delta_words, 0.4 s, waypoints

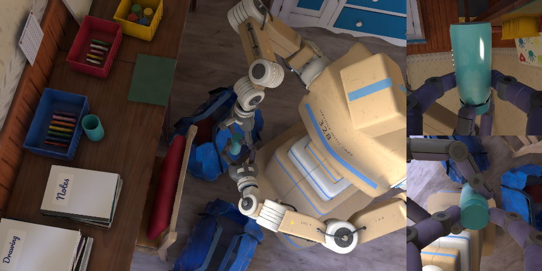R 177 1324 501, -2 98 -19, -53 15 83, 24, tips 0 -20 145, 0 21 146. L 177 1354 497, -16 24 96, -99 -4 -15, 26, tips 0 21 146, 0 -21 145. Camera 1508, 5 93 36, 100 -5 0

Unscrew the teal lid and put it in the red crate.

R right 1 away 2 tipaway 1 ccw 45 tipleft 8 close 15t500530485i500457474 L left 1 near 3 tipaway 0 close 15t500471486i500542475
